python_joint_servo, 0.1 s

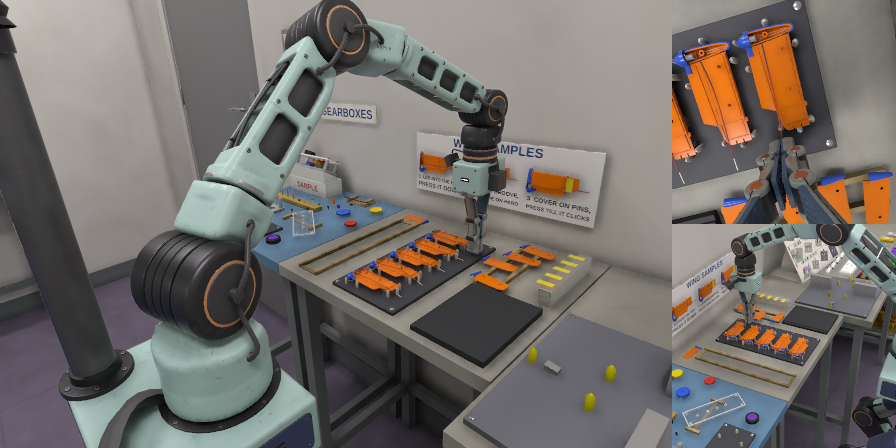R joints -15 43 -23 77 18 63 -100, 618 5 25, 0 0 -100, 100 -1 0, 0. Torso joints 207. Base. Camera -116 -423 423, 59 71 -38, 75 -66 -7
arm.servo_j([-0.260, 0.755, -0.407, 1.346, 0.307, 1.101, -1.744])
arm.gripper.move(0.000)
torso.move(0.207)
base.move(0.000, 0.000, 0.000)

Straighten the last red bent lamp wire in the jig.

arm.servo_j([-0.260, 0.752, -0.407, 1.344, 0.306, 1.106, -1.744])
